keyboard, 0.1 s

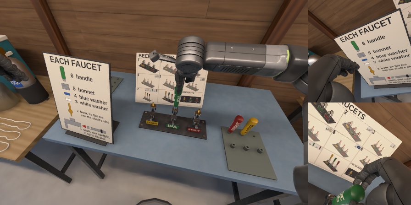R 105 353 430, -1 100 0, 27 0 96, 24, tips 14 28 124, 24 68 125, 6 66 124, -10 43 57, -22 41 52. L -323 193 220, 0 100 0, 16 0 -99, 96, tips 15 12 123, 21 -106 124, 4 -106 125, -13 -107 122, -28 -104 102. Base. Head -9 45. Camera 616, 0 71 70, 100 0 0

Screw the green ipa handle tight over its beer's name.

R> d1 x15 thumb 0 -2 2 index 1 1 0 middle 0 1 2 L> d1
